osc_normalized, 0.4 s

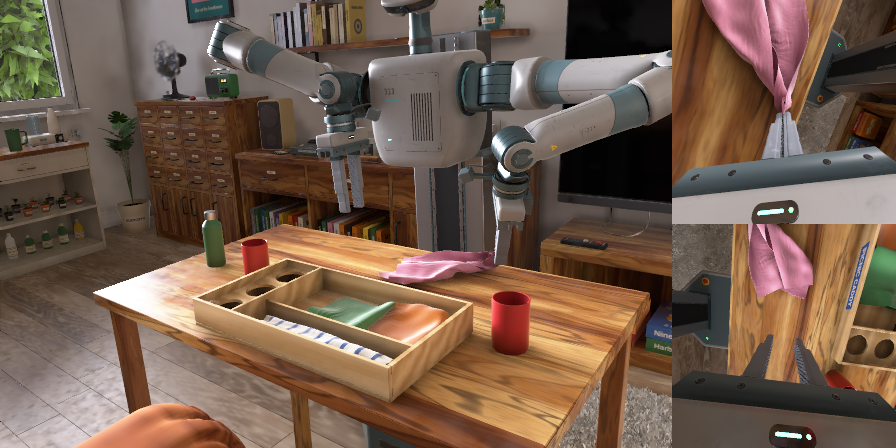R 467 26 144, 0 9 -100, 100 0 0, 40. L 353 331 36, -26 -21 -94, -82 -46 33, 2. Base. Camera 1425 802 460, -73 -63 -28, -64 77 -6

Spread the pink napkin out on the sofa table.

[-0.001, 0.004, -0.001, 0.000, 0.000, 0.000, 0.38, 0.002, 0.001, -0.006, -0.003, -0.003, 0.006, 1.00, 0.000, 0.000, 0.000]
